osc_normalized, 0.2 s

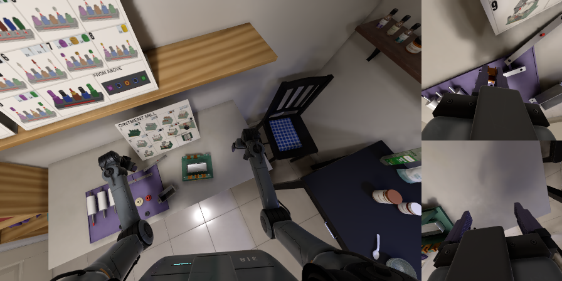R 468 -208 117, 0 0 -100, 0 -100 0, 94. L 397 457 87, 0 0 -100, -28 -96 0, 18. Base. Camera 216 -4 939, 36 -2 -93, -6 -100 0

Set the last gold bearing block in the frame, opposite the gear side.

[0.000, 0.000, 0.000, 0.000, 0.000, 0.000, -1.00, 0.039, -0.319, 0.087, 0.009, -0.001, -0.245, 1.00, 0.000, 0.000, 0.000]
